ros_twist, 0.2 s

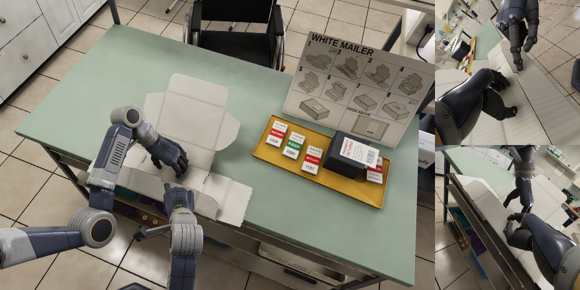R 431 -58 884, 12 17 -98, 85 50 19, 0, tips 33 78 95, 29 114 120, 5 40 64, -10 37 59, -22 38 55. L 545 15 867, 1 -1 -100, -1 100 -1, 52, tips 14 -13 124, 21 -81 125, 4 -80 125, -12 -81 122, -28 -83 109. Base. Camera 159 -271 1753, 51 17 -84, 37 -93 4

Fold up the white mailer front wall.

right_twist: {linear: {x: 0.000, y: -0.002, z: 0.002}, angular: {x: -0.03, y: 0.01, z: -0.02}}
right_gripper: {position: 0.000}
right_thumb: {thumb_x: 0.000, thumb_y: 0.000, thumb_z: 0.000}
right_index: {index_x: 0.000, index_y: -0.010, index_z: 0.005}
right_middle: {middle_x: 0.000, middle_y: 0.000, middle_z: 0.000}
right_ring: {ring_x: 0.000, ring_y: 0.000, ring_z: 0.000}
right_little: {little_x: 0.000, little_y: 0.000, little_z: 0.000}
left_twist: {linear: {x: 0.000, y: 0.000, z: 0.000}, angular: {x: 0.00, y: 0.00, z: 0.00}}
left_gripper: {position: 0.050}
left_thumb: {thumb_x: 0.000, thumb_y: 0.000, thumb_z: 0.000}
left_index: {index_x: 0.000, index_y: 0.000, index_z: 0.000}
left_middle: {middle_x: 0.000, middle_y: 0.000, middle_z: 0.000}
left_ring: {ring_x: 0.000, ring_y: 0.000, ring_z: 0.000}
left_little: {little_x: 0.000, little_y: 0.000, little_z: 0.000}
cmd_vel: {linear: {x: 0.000, y: 0.000}, angular: {z: 0.00}}
